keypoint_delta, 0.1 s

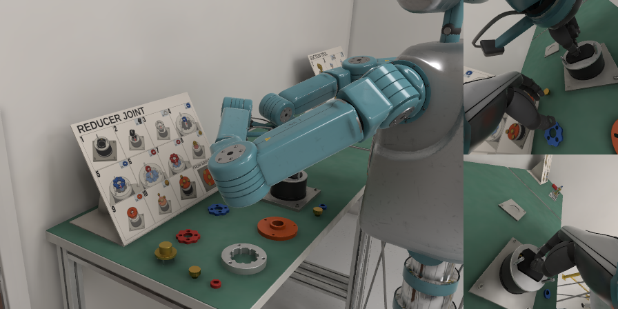R 178 497 1222, 3 100 2, 61 -4 79, 0, tips 16 35 124, 16 54 125, 6 45 63. L 31 487 1141, 0 100 -1, 3 -1 -100, 50, tips 15 -14 124, 21 -79 125, 4 -79 125. Base. Camera 589, 1 36 93, 100 -3 0

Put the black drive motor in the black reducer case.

R500504500500500500500500500t502512496i502488495m500500500 L500500500500499504500499495t500500500i500501500
